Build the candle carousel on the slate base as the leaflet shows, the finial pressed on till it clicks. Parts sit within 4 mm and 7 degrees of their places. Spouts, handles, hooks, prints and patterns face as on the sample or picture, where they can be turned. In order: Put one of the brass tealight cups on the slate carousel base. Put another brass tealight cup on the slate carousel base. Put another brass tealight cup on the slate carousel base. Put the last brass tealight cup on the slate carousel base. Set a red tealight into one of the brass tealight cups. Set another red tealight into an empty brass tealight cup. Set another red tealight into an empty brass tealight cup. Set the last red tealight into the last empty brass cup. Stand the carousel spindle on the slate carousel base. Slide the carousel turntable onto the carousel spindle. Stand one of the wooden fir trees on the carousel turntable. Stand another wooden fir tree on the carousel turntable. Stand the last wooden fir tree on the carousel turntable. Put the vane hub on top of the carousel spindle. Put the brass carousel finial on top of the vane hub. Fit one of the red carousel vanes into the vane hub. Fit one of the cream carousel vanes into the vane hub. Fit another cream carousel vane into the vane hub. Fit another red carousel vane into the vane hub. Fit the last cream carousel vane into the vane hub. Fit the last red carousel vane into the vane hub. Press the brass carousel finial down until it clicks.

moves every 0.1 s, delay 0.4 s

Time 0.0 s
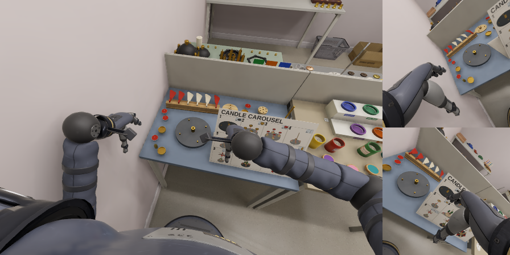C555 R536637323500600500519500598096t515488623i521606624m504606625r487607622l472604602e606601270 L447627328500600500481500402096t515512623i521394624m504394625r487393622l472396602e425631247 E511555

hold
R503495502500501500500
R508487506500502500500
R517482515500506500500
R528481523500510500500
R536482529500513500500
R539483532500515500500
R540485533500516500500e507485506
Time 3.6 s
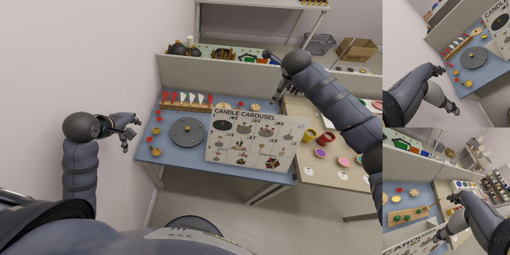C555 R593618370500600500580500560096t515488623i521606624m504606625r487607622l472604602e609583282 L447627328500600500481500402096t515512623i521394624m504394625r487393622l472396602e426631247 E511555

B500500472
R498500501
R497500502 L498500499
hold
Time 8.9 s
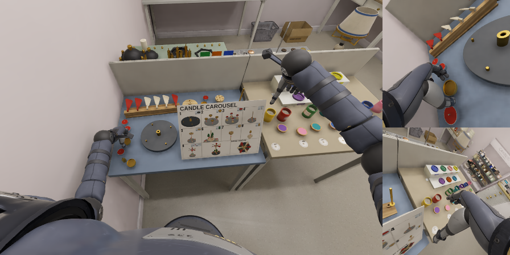C555 R592618370500600500580500561096t515488623i521606624m504606625r487607622l472604602e608583282 L410698363500600500511500401056t515489624i524418625m506418625r490460566l479461559e425630263 E511555

Lt500495500i500504500m500504500
Li500505500m500505500
Lt500495500i500505500m500505500
Lt500496500i500505500m500505500
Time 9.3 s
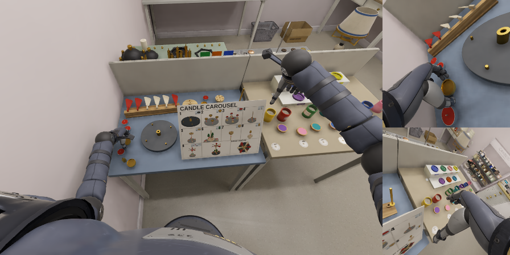C555 R592618370500600500580500561096t515488623i521606624m504606625r487607622l472604602e608583283 L410700363500600500511500401056t515489624i524418625m506418625r490460566l479461559e426630264 E511555

Lt500496500i500505500m500505500
Lt500496500i500505500m500505500
Lt500501500i500505500m500501500
Lt500495499i500502499m500502499
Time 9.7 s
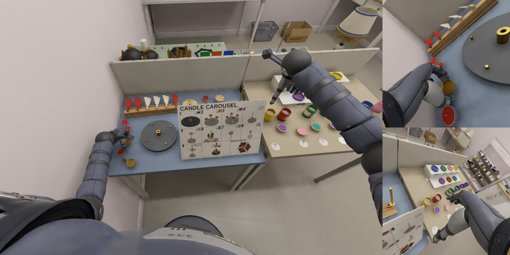C555 R592618370500600500580500561096t515488623i521606624m504606625r487607622l472604602e608583283 L410700363500600500511500401045t515483624i524424625m506424625r490460566l479461559e426630264 E511555

Lt501489498i499503499m500504498r500500497l500500498
Lt501484497i499505499m500506498l501500497
L500498500r500500497
L502491500t501486498i499507499m500508499r500500497l501499497
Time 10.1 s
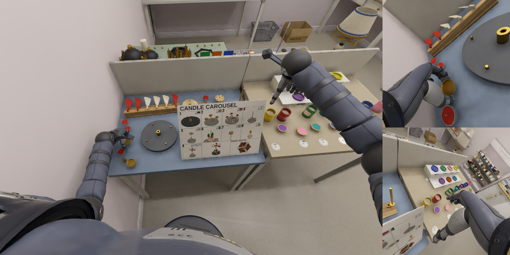C555 R592618370500600500580500560096t515488623i521606624m504606625r487607622l472604602e608583283 L410700363500600500511500401042t515483625i524427626m506427626r490460566l479461559e426630264 E511555

L505484500i499508499e505502496
L513480500500504500500m500508498r500500497l500500498e505502494
L523479499500508500500r500499497l500500498
L535480499500511500500
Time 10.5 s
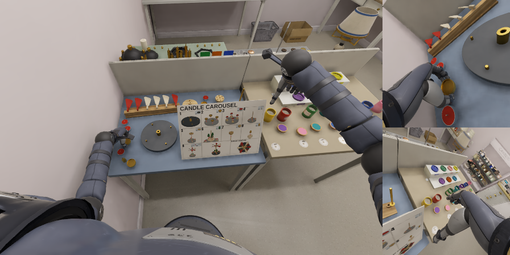C555 R593618370500600500580500560096t515488623i521606624m504606625r487607622l472604602e608583282 L410698363500600500511500401039t515481624i524427625m506427625r490460562l479460556e426630263 E511555

L542483499500513500500t501485497i499506499r500499497l500499498
L542488500500513500500
L537493499500511500500
L527500499500508499500r500499499l500499499
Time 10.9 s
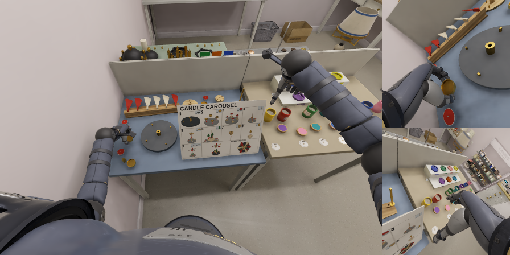C555 R593618370500600500580500560096t515488623i521606624m504606625r487607622l472604602e608583283 L417691363500600500504500400039t515481624i524428625m506428625r490459559l479460554e427631262 E511555

L517505500500505499500e499500501
L507504501e497499502
L502501500e498499501
hold
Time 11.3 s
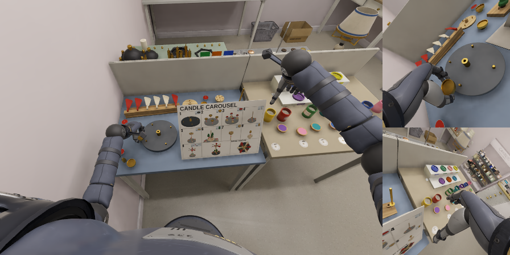C555 R592618370500600500580500560096t515488623i521606624m504606625r487607622l472604602e608583282 L435687362500600500485500401039t515481624i523427626m506428625r490458557l478459552e430631260 E511555

hold
hold
L499500500
hold
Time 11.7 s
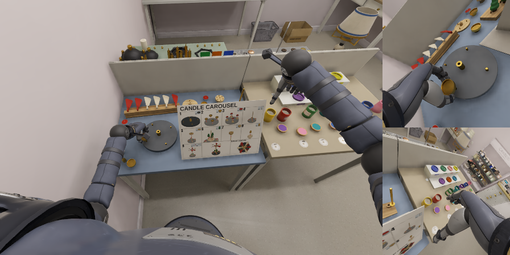C555 R592618370500600500580500561096t515488623i521606624m504606625r487607622l472604602e608583282 L437688363500600500484500401039t515481624i523427626m506428625r490458556l478458551e430631260 E511555

hold
hold
hold
Lt500485497r499499499
hold
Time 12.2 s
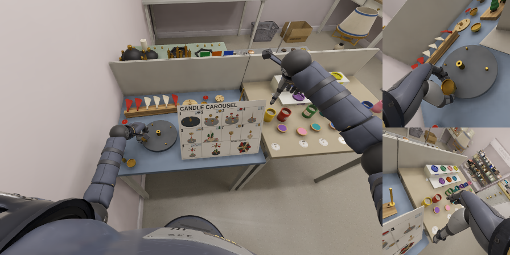C555 R592618370500600500580500560096t515488623i521606624m504606625r487607622l472604602e608583282 L437688363501600500484500401039t515481624i523427626m506428625r490458556l478458551e429631260 E511555

hold
L503504501499500499500
L505507502
L504506501499500499500
L501504500
L500503500
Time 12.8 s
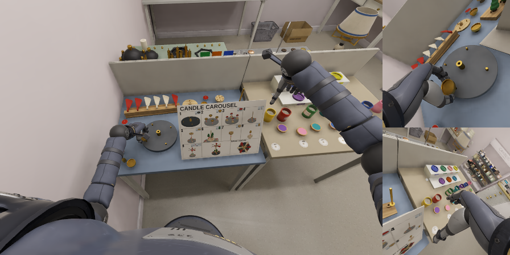C555 R592618370500600500580500561096t515488623i521606624m504606625r487607622l472604602e608583283 L437689363501600499484500401039t515481624i523427626m506428625r490457556l478458551e430631261 E511555

L500503500
L500505500
L500506500
L500507500
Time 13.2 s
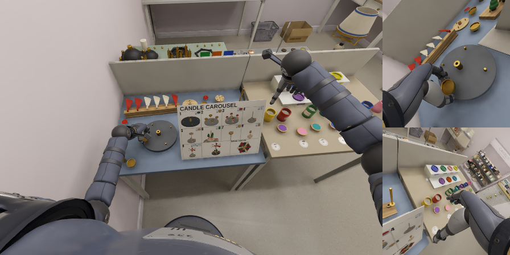C555 R592618370500600500580500561096t515488623i521606624m504606625r487607622l472604602e608583282 L438691363502600498484499401039t515481624i523427626m506428625r490457556l478458551e430631262 E511555

L500506500
hold
hold
L500500500
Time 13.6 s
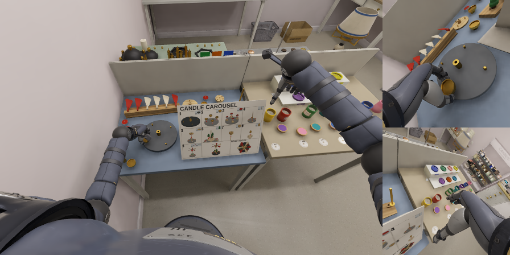C555 R592618370500600500580500560096t515488623i521606624m504606625r487607622l472604602e608583282 L438694363502600498484499401039t515481624i523427626m506428625r490457556l478458551e430631262 E511555

hold
Lt500489498i500505499m500505498
Lt500496500i500502500m500502500
Lt500501500i500499500m500499500
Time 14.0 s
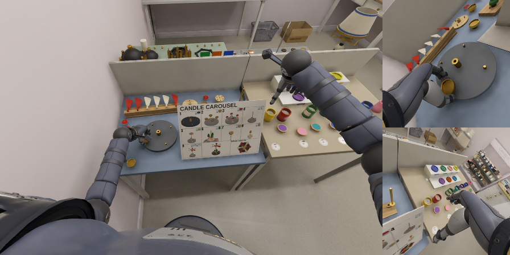C555 R592618370500600500580500561096t515488623i521606624m504606625r487607622l472604602e608583283 L438695363502600498484499401039t515481624i523427626m506428625r490457556l478458551e431631263 E511555

Lt500502500i500498500m500498500
Lt500503500i500496500m500497500
Lt500504500i500496500m500496500
Lt500506500i500493500m500492500r500502504l501502503
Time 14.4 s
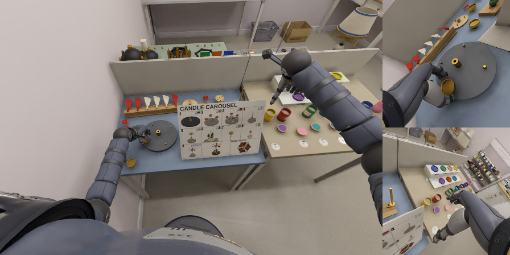C555 R592618370500600500580500560096t515488623i521606624m504606625r487607622l472604602e608583283 L438695363502600499484499401040t515482625i524427626m506427626r490457556l478458551e431631263 E511555

Lt500504500m500494500r500501503l500501503
Lr500502506l501502505
Ll500501503
L500498500
L500492500r500500502l500500502
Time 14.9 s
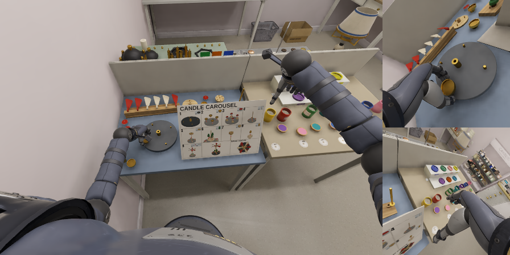C555 R592618370500600500580500561096t515488623i521606624m504606625r487607622l472604602e608583283 L438695363502600498484499401051t515487625i524421626m506421626r490458557l478459552e431631263 E511555

L500485499r500500502
L498483494r500500502l501500502
L495485488500500502500r500500502
L490489477501500504500r500500502l501500501
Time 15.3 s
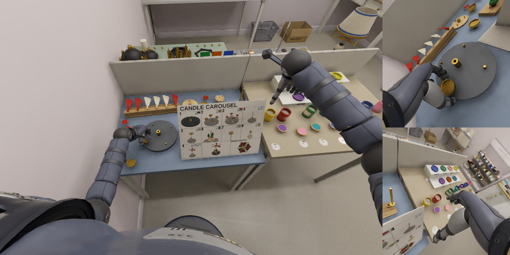C555 R592618370500600500580500561096t515488623i521606624m504606625r487607622l472604602e608583283 L438694363502600499484499401056t515489625i524418626m506418626r490460562l478461556e430631262 E511555

L486494467502500506500
L483500458502499508500
L481504454502499510500
L481508455501499510500e486493455
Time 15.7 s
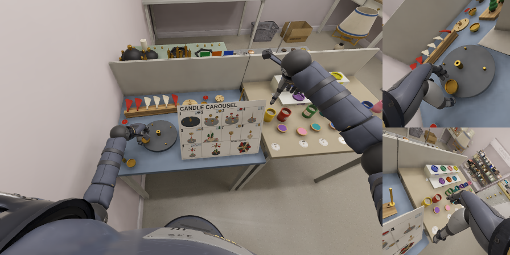C555 R592618370500600500580500560096t515488623i521606624m504606625r487607622l472604602e608583282 L437687360500600499484499401056t515489625i524418626m506418626r490460565l479461559e428632256 E511555

L483511460501500508500
L487513471501500506500
L492513481
L497508491500500502500
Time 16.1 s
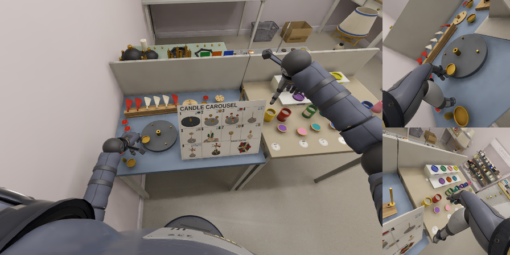C555 R593618370500600500580500560096t515488623i521606624m504606625r487607622l472604602e608583283 L430687344489599502485500401056t515489625i524418626m506418626r490460566l479461559e427631241 E511555

hold
hold
hold
hold
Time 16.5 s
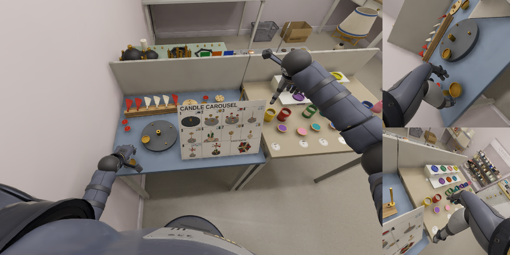C555 R592618370500600500580500561096t515488623i521606624m504606625r487607622l472604602e608583283 L423692331480598503485500401056t515489625i524418626m506418626r490460566l479461559e424628228 E511555

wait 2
L499507501
L499514502
L499517502
L500515501
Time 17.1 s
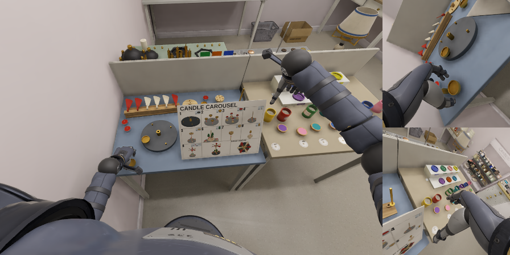C555 R592618370500600500580500561096t515488623i521606624m504606625r487607622l472604602e608583283 L424692331479598503485500401056t515489625i524418626m506418626r490460566l479461559e424628228 E511555

L500509500
hold
hold
Lt500496500i500504500m500505500
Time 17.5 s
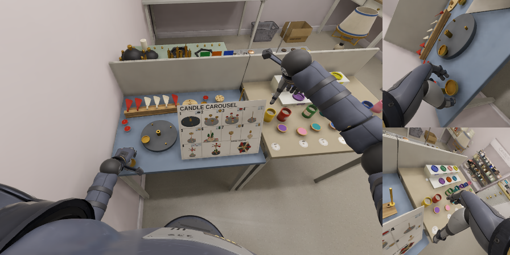C555 R592618370500600500580500561096t515488623i521606624m504606625r487607622l472604602e608583283 L423697331479598503485500401056t515489625i524418626m506418626r490460566l479461559e424629230 E511555

Lt500495500i500505500
Lt500495500i500505500m500505500
Lt500496500i500505500m500505500
Lt500496500i500506500m500505500
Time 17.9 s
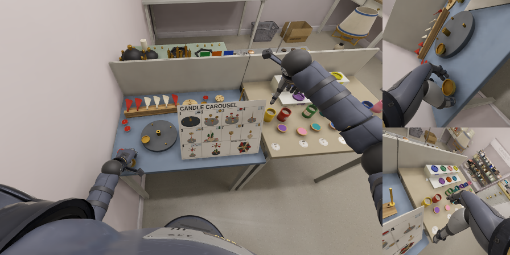C555 R592618370500600500580500560096t515488623i521606624m504606625r487607622l472604602e608583283 L423700331479598503485500401055t515488625i524419626m506419626r490460566l479461559e425629230 E511555

Lt500496500i500506500m500505500
Lt500501500i500501500m500506500
Lt500498499i500502499m500501499
Lt501491499i499505499m500502499r500500499l500500499
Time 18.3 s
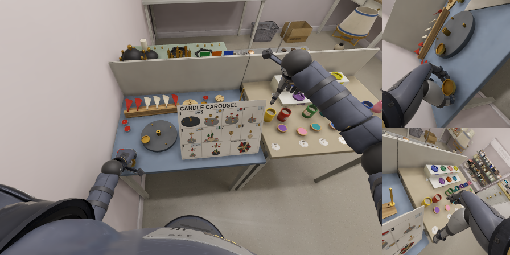C555 R592618370500600500580500560096t515488623i521606624m504606625r487607622l472604602e608583283 L423700331479598503485500401042t515483625i524426626m506426626r490460566l479461559e425629230 E511555

Lt501485498i499507499m500504498r500500497l500500497
L500499500l501500497
L502493501t501486498i499508499m500506499r500500497
L505486503m500506498r500500497l501499498
L513482508500504500500i499509498l500500498
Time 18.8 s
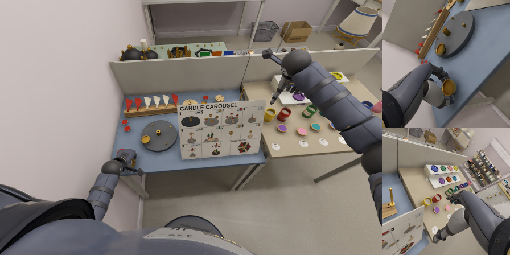C555 R592618370500600500580500561096t515488623i521606624m504606625r487607622l472604602e608583283 L423700331479598503485500401040t515483624i524428625m506428625r490460566l479461559e425629230 E511555

L522482513500509500500m500506498r500500497l500500498
L531484520500512500500t501485497l500500498
L537487524500514499500t501484497r500499497l500499498
L540489525500515500500l500499498
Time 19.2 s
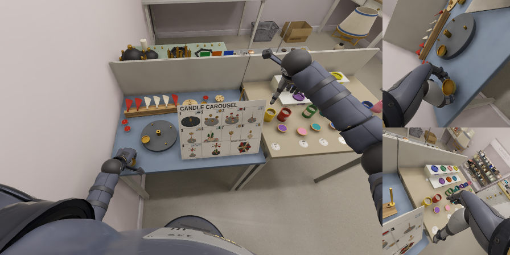C555 R593618370500600500580500561096t515488623i521606624m504606625r487607622l472604602e608583283 L424697332479598503485500401039t515482624i524428626m506428625r490460562l479460556e425629230 E511555

L541490525500515500500r500499498
L541491526500515500500
L540493525500515499500r500499499l500499499
L538495524500515499500
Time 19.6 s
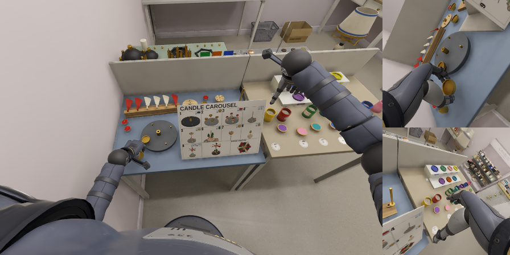C555 R592618370500600500580500560096t515488623i521606624m504606625r487607622l472604602e608583283 L436690340480598507469500405038t515482624i524428626m506429625r490460559l478460553e423630237 E511555

L535498521500513500500
L526502516500509500500r500498499
L517505510500505499500
L508504504
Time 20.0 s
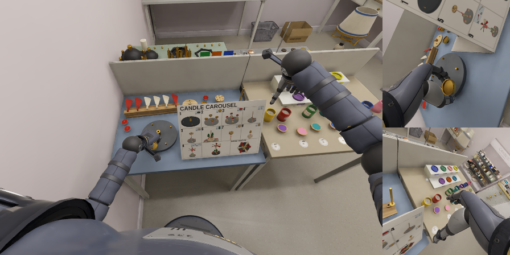C555 R592618370500600500580500560096t515488623i521606624m504606625r487607622l472604602e608583283 L454686351482598511449500414038t515482624i524428626m506429625r490459557l478459551e424631251 E511555

L503501501
hold
hold
L499500500500501500500
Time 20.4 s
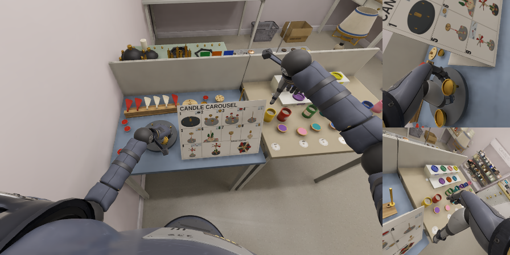C555 R592618370500600500580500560096t515488623i521606624m504606625r487607622l472604602e608583282 L465687358484598513437500422038t515482624i524428626m506429625r490457556l478458551e427630261 E511555

hold
hold
hold
hold
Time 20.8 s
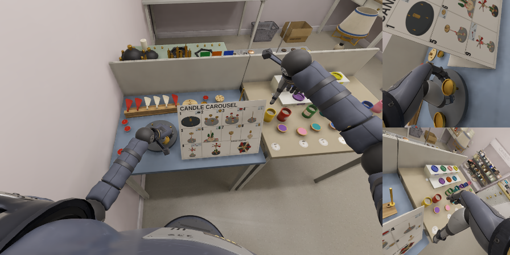C555 R593618370500600500580500560096t515488623i521606624m504606625r487607622l472604602e608583283 L466688358484598513437500423038t515482624i524428626m506429625r490457556l478458551e427630262 E511555

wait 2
L500504500501500501500
L499508500
L499508499
L500504500
L500503500
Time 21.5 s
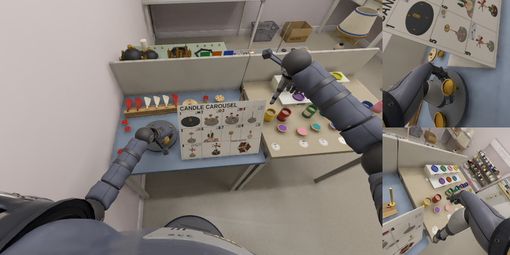C555 R592618370500600500580500560096t515488623i521606624m504606625r487607622l472604602e608583283 L466688358484598513436500423038t515482624i524428626m506429625r490457556l478458551e427630262 E511555

L500503500
L500504499
L500505500
L500507500
